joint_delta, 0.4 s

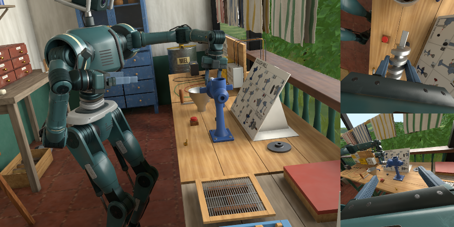R joints 4 31 45 122 -74 89 -36, 380 -324 356, 60 79 -14, 80 -60 1, 110. L joints 88 33 -89 77 -83 94 159, 520 179 201, -15 -6 -99, 89 42 -16, 41. Torso joints 439. Base. Camera 924 -1175 560, -40 86 -33, 92 39 -11

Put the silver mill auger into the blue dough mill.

R499499501501501501500500 L502464502466501501501489 B500500500
